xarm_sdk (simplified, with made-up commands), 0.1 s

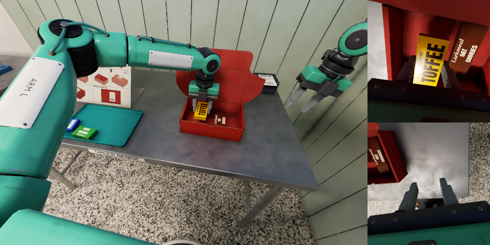R 605 -269 184, 1 21 -98, -3 -98 -21, 43. L 649 46 82, 0 1 -100, -2 -100 -1, 49. Base. Head 12 44. Camera 136 16 499, 70 15 -70, 21 -98 0
right.set_servo_cartesian([605.3, -268.6, 183.8, -168.0, -0.1, -1.5])
right.set_gripper_position(335)
left.set_servo_cartesian([648.6, 46.4, 81.7, -179.7, 0.0, -1.3])
left.set_gripper_position(379)
base.move(0.0, 0.0, 0.0)
head.move(11.9, 44.0)

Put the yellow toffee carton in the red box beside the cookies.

right.set_servo_cartesian([605.4, -268.6, 183.7, -168.0, -0.1, -1.5])
left.set_servo_cartesian([651.5, 46.9, 43.7, -179.7, 0.0, -1.1])
left.set_gripper_position(361)
head.move(12.0, 44.0)
